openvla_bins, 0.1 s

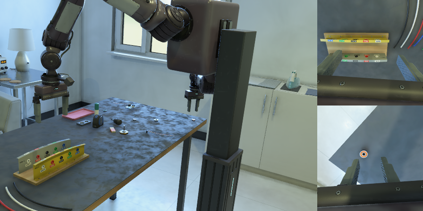R 211 25 2010, -8 96 28, -92 4 -38, 42. L -393 37 1199, -7 95 29, -55 20 -81, 110. Base. Camera 667, 7 -95 -29

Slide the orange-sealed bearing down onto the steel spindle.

130 131 130 128 128 128 97 128 128 128 128 128 128 255 128 128 128
